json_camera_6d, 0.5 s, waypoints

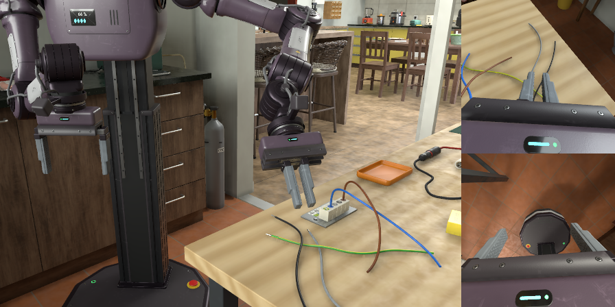R -310 28 843, 0 94 33, -100 -1 4, 110. L 125 79 718, 15 87 -47, -99 10 -13, 13. Camera 1222, 0 -94 -33
{"right": {"position": [-0.310, 0.028, 0.843], "rotation": [-0.042, 0.328, -0.944, -0.999, -0.014, 0.040], "gripper": 0.110}, "left": {"position": [0.125, 0.079, 0.718], "rotation": [0.065, -0.479, -0.876, -0.987, 0.101, -0.128], "gripper": 0.013}}

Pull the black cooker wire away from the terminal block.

{"right": {"position": [-0.310, 0.028, 0.842], "rotation": [-0.043, 0.328, -0.944, -0.999, -0.012, 0.041], "gripper": 0.110}, "left": {"position": [0.114, 0.128, 0.689], "rotation": [-0.218, -0.188, -0.958, -0.970, -0.070, 0.235], "gripper": 0.013}}
